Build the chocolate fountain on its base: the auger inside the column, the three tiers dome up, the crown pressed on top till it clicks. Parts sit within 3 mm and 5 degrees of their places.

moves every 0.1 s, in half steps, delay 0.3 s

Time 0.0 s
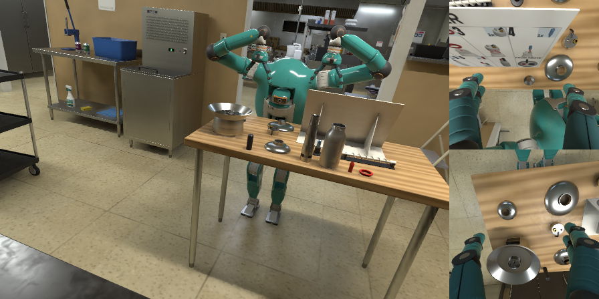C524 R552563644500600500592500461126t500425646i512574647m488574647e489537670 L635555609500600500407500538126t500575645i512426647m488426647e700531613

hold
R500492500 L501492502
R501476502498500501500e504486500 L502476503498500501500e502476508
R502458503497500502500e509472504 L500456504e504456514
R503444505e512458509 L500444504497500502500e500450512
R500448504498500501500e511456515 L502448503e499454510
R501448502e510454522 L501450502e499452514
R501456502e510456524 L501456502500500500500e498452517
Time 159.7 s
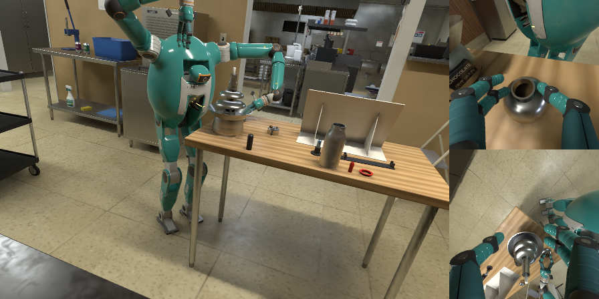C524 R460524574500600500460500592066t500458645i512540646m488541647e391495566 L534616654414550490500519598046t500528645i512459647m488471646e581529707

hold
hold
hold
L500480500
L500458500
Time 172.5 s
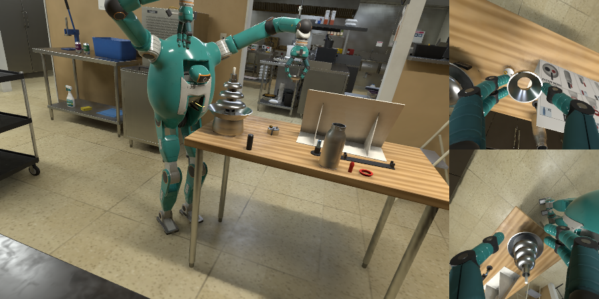C524 R460524574500600500460500592066t500458645i512540646m488541647e391495566 L593549624500600500600500498050t500536645i512469647m488468647e567491695

L388466463501494502500
L386460463500494500500
L384466464501494502500
L383478462499494503500
L383488462498494501500
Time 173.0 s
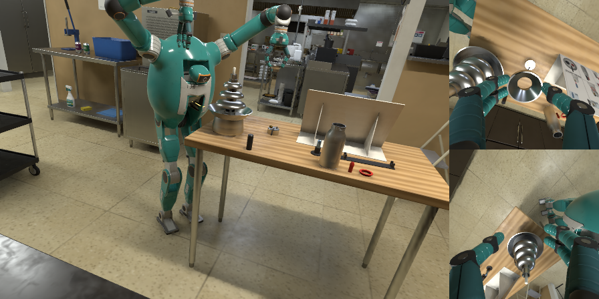C524 R460525574500600500460500592066t500458645i512540646m488541647e391495566 L566539615501600500600499503050t500536645i512469647m488468647e560483690

L384492461500496500500e446472455
L387494462501496502500
L401500470498494501500
L424510477
L454520490
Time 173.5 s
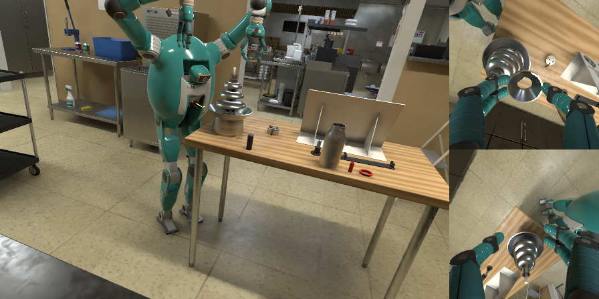C524 R460524574500600500460500592066t500458645i512540646m488541647e391495566 L534533605501600500600499508050t500536645i512469647m488468647e547475678

L480528498501498502500
L495520503
hold
hold
hold
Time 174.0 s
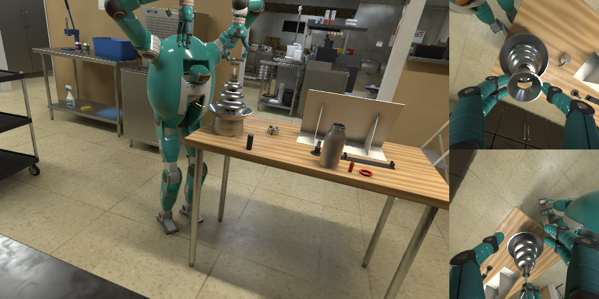C524 R460524574500600500460500592066t500458645i512540646m488541647e391495566 L516536600500600500599500511050t500536645i512469647m488468647e539473671

L503512494t500483496i500513497m500513497
L506522490t500474492i500520494m500520495
L505530493t500472491i500522493m500521494
L502532499t500472491i500523493m500522494
L500530500
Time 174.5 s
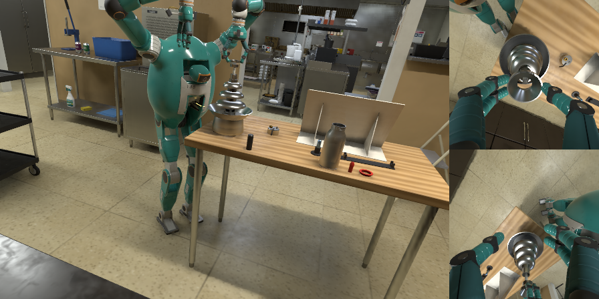C524 R460524574500600500460500592066t500458645i512540646m488541647e391495566 L516538600500600500599500512050t500536645i512469647m488468647e540473670

L500526500t500472492
L500522500
L501518502
L500516500
L500512500
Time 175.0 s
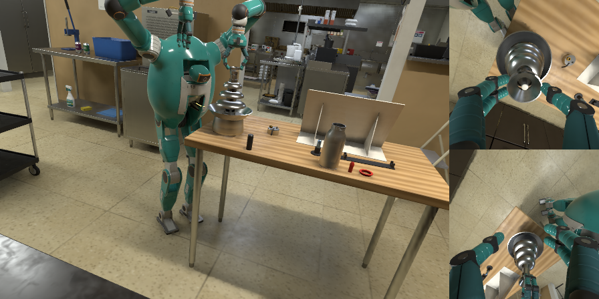C524 R460524574500600500460500592066t500458645i512540646m488541647e391495566 L517546599500600500599500512049t500535645i512469647m488468647e541476668

L500512500
L500514500
hold
hold
hold
